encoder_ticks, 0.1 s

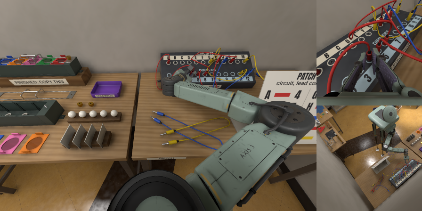R joints 67 99 -99 117 -163 84 125, 846 -211 924, 78 -59 -24, -63 -67 -40, 15. Torso joints 582. Base. Head -2 47. Camera 235 -2 1312, 68 -2 -73, -3 -100 0
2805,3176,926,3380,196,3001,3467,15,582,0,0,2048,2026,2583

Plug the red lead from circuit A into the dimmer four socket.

2811,3179,934,3382,213,2997,3459,0,582,0,0,2048,2026,2583
